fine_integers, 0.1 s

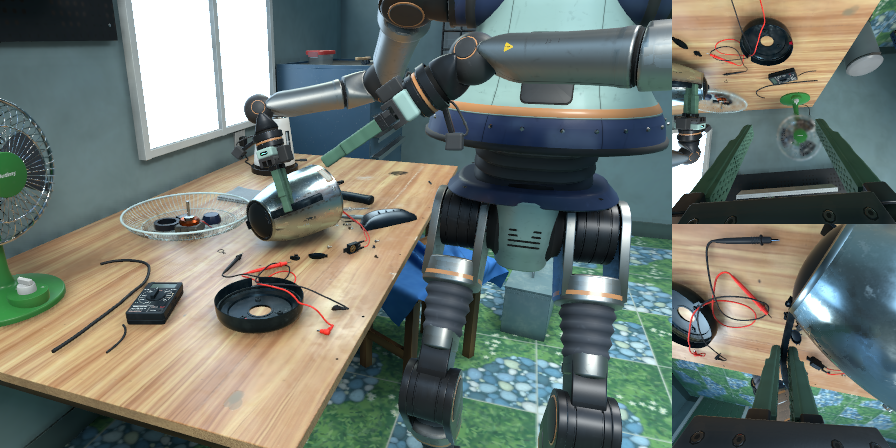R -24 -509 125, 14 36 -92, -99 1 -15, 9. L 267 -283 327, 5 -81 -59, 100 6 -1, 80. Camera 983 -30 489, -88 -32 -34, -34 94 0
-2393,-50857,12477,-19742,19468,2151,899,26735,-28304,32676,15924,17054,-8212,8000

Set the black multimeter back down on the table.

-3138,-52273,13423,-18849,18917,2601,4,26723,-28308,32681,15925,17053,-8210,8000
